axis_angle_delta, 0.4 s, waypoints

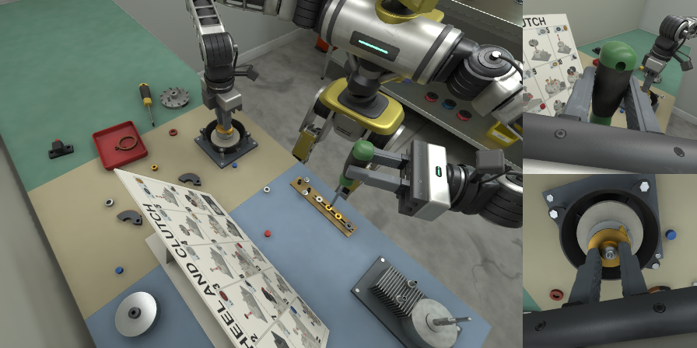R 399 -230 88, 0 0 -100, 21 98 0, 19. L 455 131 281, 34 -94 -6, -94 -34 0, 31. Base. Camera 742 151 594, -46 -32 -83, -63 77 5

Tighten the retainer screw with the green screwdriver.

right position: 0.0 0.0 0.0; rotation: 0.08 -0.10 -0.99 0.1; gripper: 0.0
left position: 0.0 0.0 0.0; gripper: 0.0
base: 0.0 0.0 0.0
